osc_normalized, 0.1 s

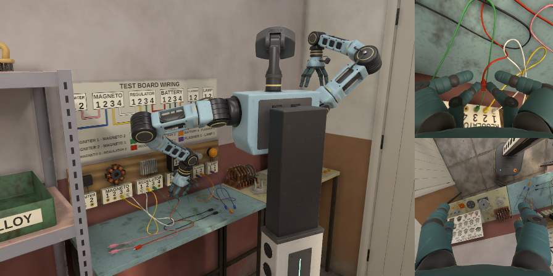R 266 -393 624, 0 0 -100, 0 100 0, 112, tips 19 -66 131, 19 66 131, -19 66 131, -19 -66 131. L 335 327 112, 28 21 -94, -60 80 0, 29, tips 19 23 109, 19 -23 109, -19 -11 133, -19 11 133. Base. Camera -946 686 692, 90 -37 -22, -38 -93 -1

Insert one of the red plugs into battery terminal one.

[0.001, -0.002, -0.001, 0.000, 0.000, 0.000, -1.00, 0.000, 0.000, 0.000, 0.000, 0.000, 0.000, 0.000, 0.000, 0.000, 0.000, 0.000, 0.000, 0.116, -0.055, 0.011, 0.001, 0.000, -0.108, 0.46, 0.000, 0.000, 0.000, 0.000, 0.000, 0.000, 0.000, 0.000, 0.000, 0.000, 0.000, 0.000, 0.000, 0.000, 0.000]
